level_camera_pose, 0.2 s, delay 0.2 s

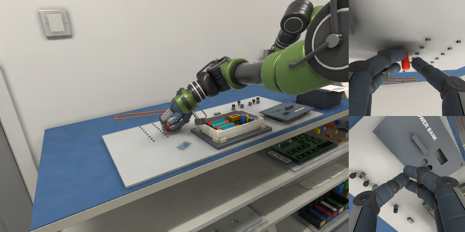R 360 203 749, 0 100 0, -3 0 -100, 0, tips 0 -6 145, 12 4 146, -12 3 146. L -36 277 633, -49 79 38, -77 -18 -61, 11, tips 0 15 146, 12 -10 145, -12 -16 147. Base. Camera 308, -3 36 93, 100 7 0
R590551437500600500497500400000t500500500i500500500m500500500 L491569408451579538423482439011t500500500i500500500m500500500 B500500500

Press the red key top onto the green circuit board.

Rt500503499i500498500m500498499 L491569408451579538423482439021t500502500i500486503m500500499
